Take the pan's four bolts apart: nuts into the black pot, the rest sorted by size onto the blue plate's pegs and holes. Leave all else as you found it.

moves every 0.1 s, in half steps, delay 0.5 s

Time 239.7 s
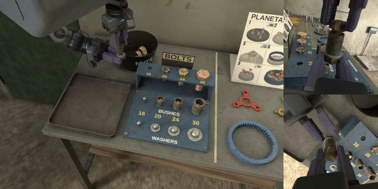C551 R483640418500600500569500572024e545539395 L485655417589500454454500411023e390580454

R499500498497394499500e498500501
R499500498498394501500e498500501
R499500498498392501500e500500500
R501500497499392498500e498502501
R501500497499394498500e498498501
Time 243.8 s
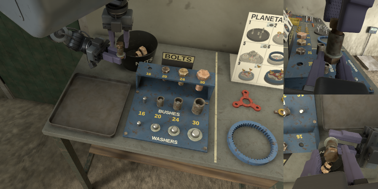C551 R483639418500600500401500517039e546542393 L485655418589500454454500411023e390580454

R500500500500606500500e498500501
R500500500500606500500e498500501 L500500500
R498500501500606500500e498502501
R500500500500606500500e499494503
R500500500500606500500e500502500
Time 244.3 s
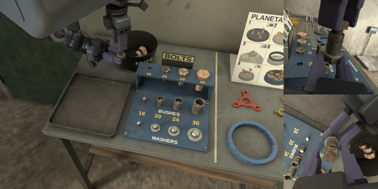C551 R483639418500600500462500592039e546543393 L485655417589500454454500411023e390580454

R500500500500606500500e500500500
R500500500500608500500e501506497
R500500500500600500500
R500500500500562500500
hold
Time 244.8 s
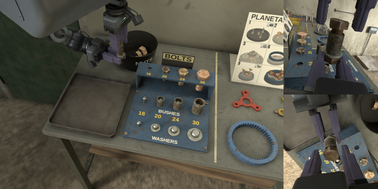C551 R483639418500600500558500582039e546543394 L485655418589500454454500411023e390580454

R500500500500502500500
R500500500500500500473
hold
hold
R500500500
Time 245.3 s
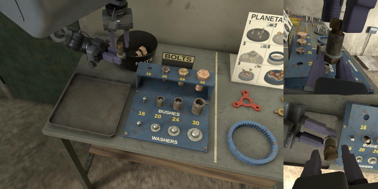C551 R483639418500600500600500508039e546546392 L485655417589500454454500411023e390580454

hold
hold
hold
hold
R500500500500454500500e498482507
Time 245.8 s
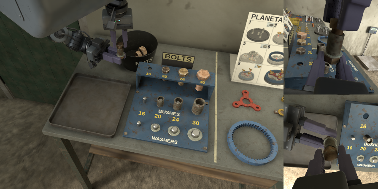C551 R483639418500600500600500507024e546546392 L485655418589500454454500411023e390580454

R500500500500408500500
R500500500500392500500
R500500500498392501500e491462516
R500500500498392501500
R500500500500390500500
R499500498499390498500e494486507
R499500498499392498500e498502501
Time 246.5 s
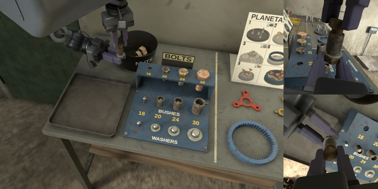C551 R483639418500600501587500549024e546542393 L485655418589500454454500411023e390580454

R499500498497392499500e498500501
R500500500497390499500e500502500
R500500500498390501500
R499500498498392501500e500500500
R501500497499392498500e498500501
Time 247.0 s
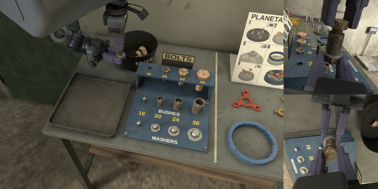C551 R483639418500600501503499600024e544534397 L485655417589500454454500411023e390580454

R501502497499392498500e498500501
R501502497497390499500e496502501
R501502497497390499500e496500501
R501500497499392498500e500502500
R502500499499392498500e498502501
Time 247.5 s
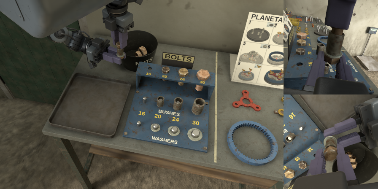C551 R483639419500600501416499554024e544534397 L485655417589500454454500411023e390580454

R502502499497390499500e496502501
R502502499499390498500e496498501
R501502497499392498500e496498501
R501500497499400498500e498500501
R502494499499436498500e500502500
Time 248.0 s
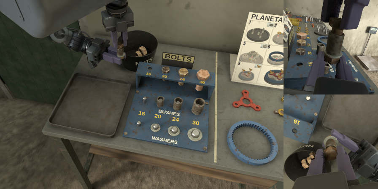C551 R483639418499600501411500455024e544534397 L485655417589500454454501411023e390580454

R502490499e507508495
R502492499
R500496500
R499498503500500500500
hold
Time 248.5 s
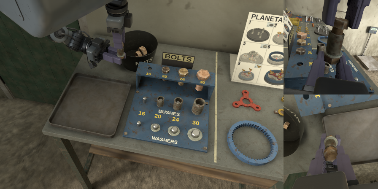C551 R483639418500600501486501401024e544534397 L485655417589500454454500411023e390580454

R500494500
R500468500
R503442501
R512440504500506500500
R528454507500516500500
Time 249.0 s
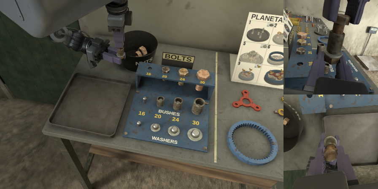C551 R483638418500600500490500400024e544535396 L485655418589500454454500411023e390580454

R557478515498536501500
R583500522498554501500
R588520523500564500500
R577538518502568499500
R561564515500576500500
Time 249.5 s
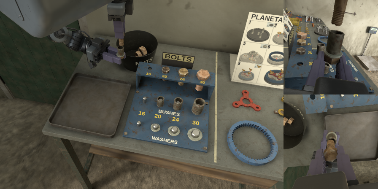C551 R485627419500600500486500401024e547529396 L485655418589500454454500411023e390580454

R547590512500582500500
R531608508500582500500
R517612504502574499500
R507598502501550497500
R501574502502524499500
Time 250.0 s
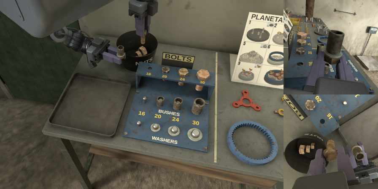C551 R505631424500600500436500423024e560531388 L485655418589500454454500411023e390580454

R499538503502508499500
R500510500
hold
hold
R500506500498500501500
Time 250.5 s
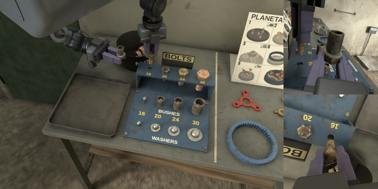C551 R512659425500600500403500475024e558551382 L485655417589500454454500411023e390580454

R500512500
R497514499
R497514499
R500514500
R500512500
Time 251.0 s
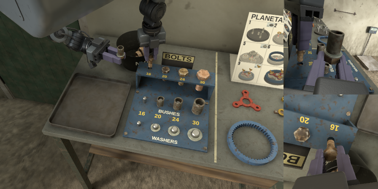C551 R512662426500600500403500477024e557554382 L485655418589500454454500411023e390580454

R500508500
hold
hold
hold
R500518500
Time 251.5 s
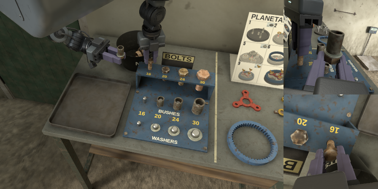C551 R511666425500600500403500477024e555556382 L485655418589500454454500411023e390580454

R500538500
R500542500
R500534500500500500512
R500518500
hold
hold
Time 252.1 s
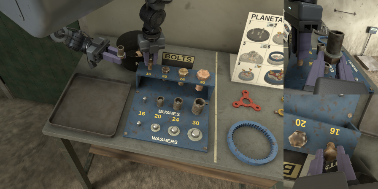C551 R511670425500600499403500477024e554557382 L485655418589500454454500411023e390580454

hold
hold
hold
hold
R500462500500506500503
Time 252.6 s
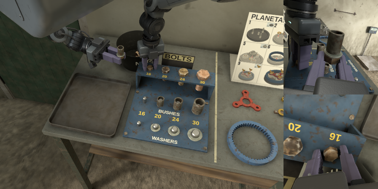C551 R511675426500600500403500477036e550561381 L485655418589500454454500411023e390580454

R500422500500516500500
R498398501500546500500
R490392497500576500500
R483398496500588500500
R476410494498590501500e511474507
R460426491498590501500e497450531
R445440489499588498500e483438545
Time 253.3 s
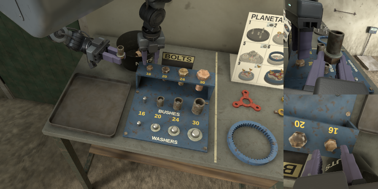C551 R511664425500600500401500487036e554557381 L485655418589500454454500411023e390580454

R427466483499586498500e464444552
R413488479498584501500e446456555
R415498479498570501500e442476545
R429500482500552500500e450502527
R457502488500528500500e469508514
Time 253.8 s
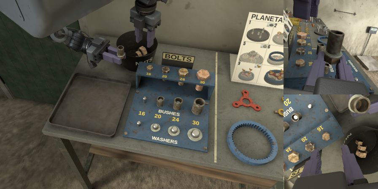C551 R504640424500600501423499564039e560549382 L485655418589500454454500411023e390580454

Re489504504
R500500500500502500500
hold
hold
hold
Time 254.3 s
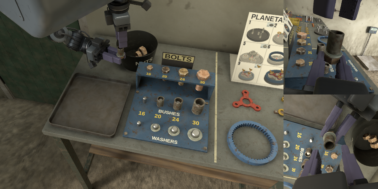C551 R483637419500600500475500597039e547540394 L485655418589500454454500411023e390580454

R502518499
R504538499
R502542499
R502536499
R500522500
hold
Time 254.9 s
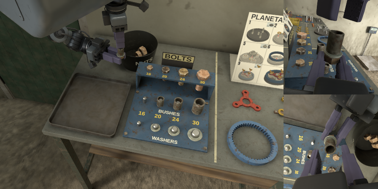C551 R483637419500600500477500597039e546541394 L485655418589500454454500411023e390580454

hold
R501500502500500500462
hold
R500498500
hold
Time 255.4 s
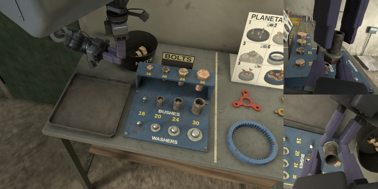C551 R483646418500600500477500597039e544546393 L485655417589500454454500411023e390580454

hold
hold
hold
hold
R500478500
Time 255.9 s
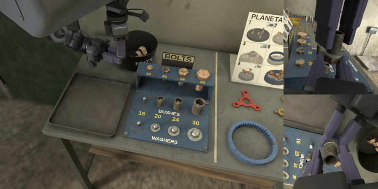C551 R483646418500600500477500597026e544546393 L485655418589500454454500411023e390580454

R503458497500502500500
R518460487500510500500
R534474472498520501500e539470490
R552490457498536501500e552472478
R566506447500548500500e564490461
R562524449500554500500e560518450
R552542457500558500500e547536448
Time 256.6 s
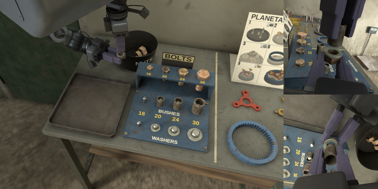C551 R483641418500600500477500597022e546543393 L485655418589500454454500411023e390580454

R539568468500566500500e531560446
R531590475500576500500e517580442
R523604481500580500500e501584446
R515610488500580500500e489578453
R510610492500572500500e478572459
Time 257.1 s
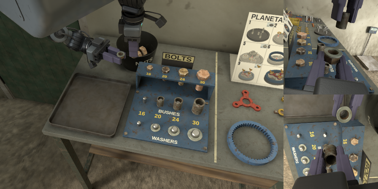C551 R497640407500600500513500599022e560541385 L485655417589500454454500411023e390580454

R506606493502558499500e472566466
R503588497502538499500e470550477
R500564500500518500500e474534488
R499532503e486516497
R499510503e497504499
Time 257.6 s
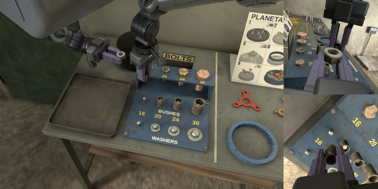C551 R505665401500600499575501566022e563560371 L485655417589500454454500411023e390580454

Re500498500
hold
R500500500
R501504502
R501510504
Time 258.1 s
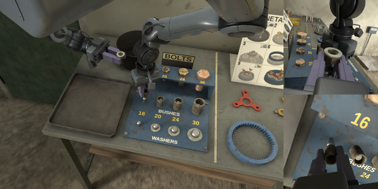C551 R506686400500600499592500540022e557573365 L485655418589500454454500411023e390580454

R499514503
R498518501
R500524500
R500526500
R501528502
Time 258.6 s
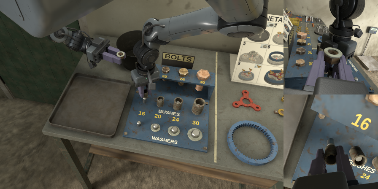C551 R506687400500600500592500540022e556573365 L485655418589500454454500411023e390580454

R501526502502500499512
R501516502
hold
hold
hold
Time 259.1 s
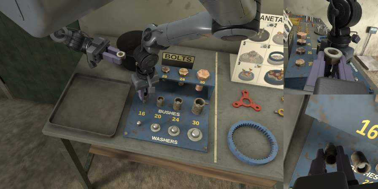C551 R506692400500600499592500540022e553575365 L485655417589500454454500411023e390580454

hold
R500466500e521482505
R498428501500500500510e538468505
R501400502498498501500e546458504
R498388501498496501500e543452507
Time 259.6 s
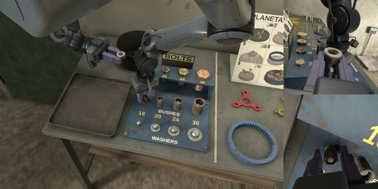C551 R506696400500600500592500540034e551577365 L485655418589500454454500411023e390580454

R495380504500492500500e537448514
R488380509500490500500e526450522
R482386513498488501500e512448536
R474396521498488501500e497432559
R464418529499490498500e479422574
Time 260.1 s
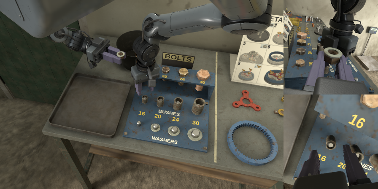C551 R506679401500600500591500541044e558571366 L485655418589500454454500411023e390580454

R453444535499492498500e459430578
R442472543498494501500e439450572
R434492551498494501500e430480558
R437500549500494500500e433500542
R447502541500496500500e445506529
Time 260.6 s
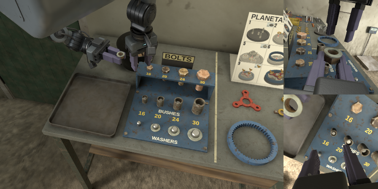C551 R501649405500600501587500550044e564555374 L485655417589500454454500411023e390580454

R471502524e468502516
hold
hold
hold
hold
